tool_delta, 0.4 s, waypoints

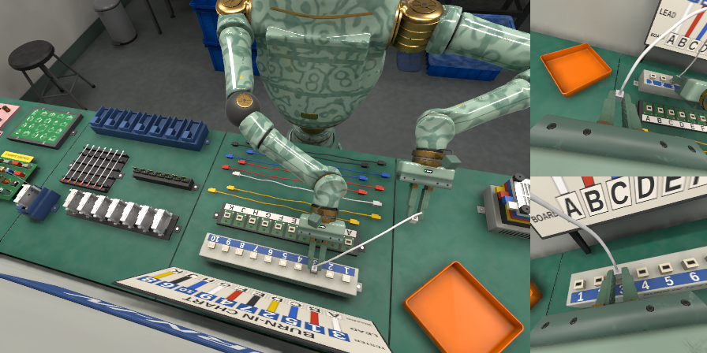R 64 727 165, -19 58 -79, -97 1 24, 13. L 308 647 262, -21 58 -78, -96 0 26, 13. Base. Camera 818, -8 86 51, 100 9 0

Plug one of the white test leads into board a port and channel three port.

R484501511501495501488 L500500501500500500487 B500500500
